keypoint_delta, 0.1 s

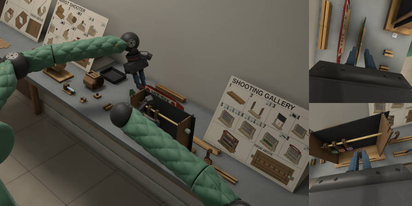R 42 949 1186, 54 61 58, 73 0 -68, 11. L -18 1022 1558, 28 93 -25, -68 0 -73, 24. Base. Camera 1124, 3 58 81, 100 -4 0

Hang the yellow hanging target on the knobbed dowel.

R506502531508499493492499508 L500500500500500500500500500 B500500500
